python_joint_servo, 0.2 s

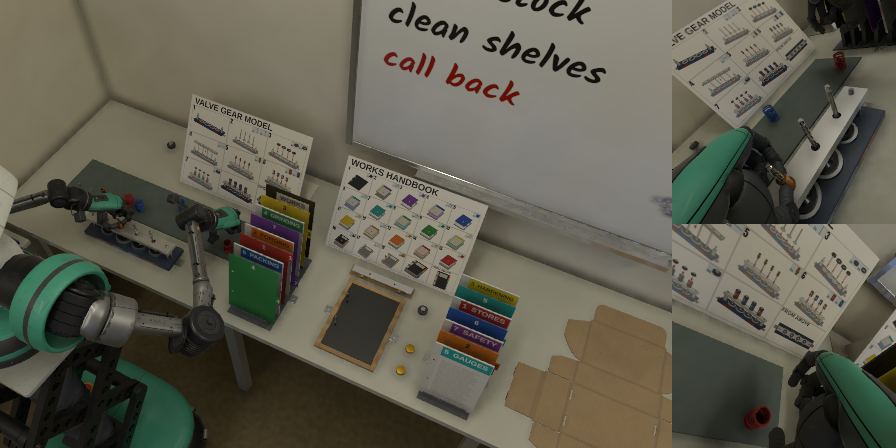R joints 36 41 -47 100 19 -73 59, 539 -202 99, 1 1 -100, 97 -23 1, 32, tips 16 15 108, 16 80 109, 7 43 75, -10 40 66, -21 39 59. L joints 14 41 -36 113 37 -52 18, 432 101 66, -2 -17 -98, -88 46 -6, 3, tips 18 -33 107, 18 -57 108, 6 -45 62, -10 -42 56, -22 -42 51. Torso joints 297. Base. Camera -273 -937 1576, 54 25 -80, 46 -89 3
right.servo_j([0.627, 0.710, -0.820, 1.752, 0.328, -1.271, 1.031])
right.gripper.move(0.032)
right.move_thumb(0.016, 0.015, 0.108)
right.move_index(0.016, 0.080, 0.109)
right.move_middle(0.007, 0.043, 0.075)
right.move_ring(-0.010, 0.040, 0.066)
right.move_little(-0.021, 0.039, 0.059)
left.servo_j([0.244, 0.724, -0.635, 1.964, 0.642, -0.902, 0.307])
left.gripper.move(0.003)
left.move_thumb(0.018, -0.033, 0.107)
left.move_index(0.018, -0.057, 0.108)
left.move_middle(0.006, -0.045, 0.062)
left.move_ring(-0.010, -0.042, 0.056)
left.move_little(-0.022, -0.042, 0.051)
torso.move(0.297)
base.move(0.000, 0.000, 0.000)

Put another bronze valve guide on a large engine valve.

right.gripper.move(0.059)
right.move_thumb(0.016, -0.003, 0.123)
right.move_index(0.019, 0.101, 0.124)
right.move_middle(0.005, 0.067, 0.115)
right.move_ring(-0.010, 0.041, 0.066)
left.gripper.move(0.000)
left.move_thumb(0.018, -0.036, 0.105)
left.move_index(0.019, -0.052, 0.106)
left.move_middle(0.006, -0.044, 0.063)
left.move_ring(-0.010, -0.042, 0.057)
left.move_little(-0.021, -0.041, 0.052)
